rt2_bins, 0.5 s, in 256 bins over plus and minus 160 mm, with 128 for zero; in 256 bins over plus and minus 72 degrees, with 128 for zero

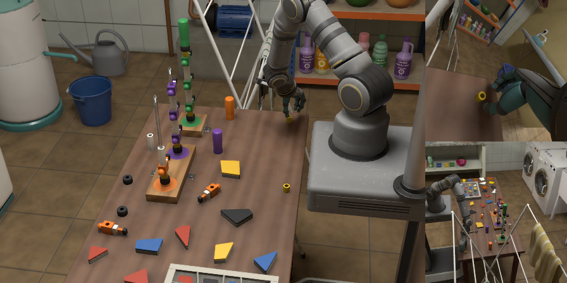R 248 -359 46, 4 -3 -100, -61 -79 0, 35, tips 12 16 105, 20 63 105, 6 63 105. Base. Camera 158 1237 1069, 18 -79 -58, -98 -19 -4

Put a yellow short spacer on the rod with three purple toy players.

0 133 124 111 128 128 129 144 128 128 128 128 128 128 128 128 128 128 128 128
